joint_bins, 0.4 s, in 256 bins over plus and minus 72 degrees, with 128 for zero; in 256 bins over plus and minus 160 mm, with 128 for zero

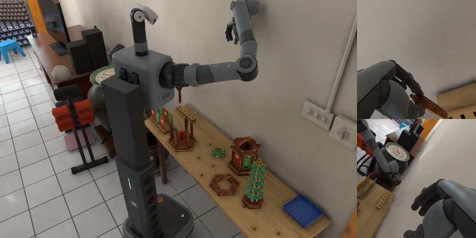R joints 69 83 -29 105 120 -86 -18, 520 -222 750, 1 -1 -100, 40 92 0, 38, tips 17 20 123, 26 74 125, 6 74 124, -13 40 67. L joints 32 46 -57 71 30 -34 48, 651 304 207, 0 0 -100, -100 1 0, 1, tips 15 -34 123, 25 -59 124, 6 -44 65, -13 -42 57. Torso joints 925. Base. Camera -812 -994 1345, 60 54 -59, 65 -76 -4

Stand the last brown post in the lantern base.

128 128 128 128 128 128 128 102 128 128 128 128 128 128 128 128 128 128 128 128 131 143 126 159 143 123 108 0 128 128 128 128 128 128 128 127 127 128 127 127 128 128 128 128
